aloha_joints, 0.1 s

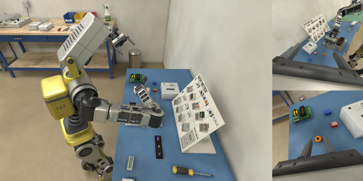R joints 74 29 -96 103 -138 37 42, 490 44 952, 47 60 -65, 79 -62 0, 37. L joints 55 64 -28 87 131 -79 99, 483 270 1208, 24 -90 -36, -90 -8 -42, 110. Torso joints 467. Base. Camera -18 -762 1737, 38 67 -64, 87 -49 0
[0.961, 1.110, -0.492, 1.512, 2.284, -1.383, 1.721, 1.00, 1.286, 0.513, -1.673, 1.806, -2.417, 0.649, 0.734, 0.34, 0.467, 0.000, 0.000, 0.000]

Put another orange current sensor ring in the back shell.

[0.961, 1.109, -0.492, 1.510, 2.284, -1.384, 1.721, 1.00, 1.269, 0.485, -1.674, 1.768, -2.428, 0.639, 0.731, 0.48, 0.467, 0.000, 0.000, 0.000]
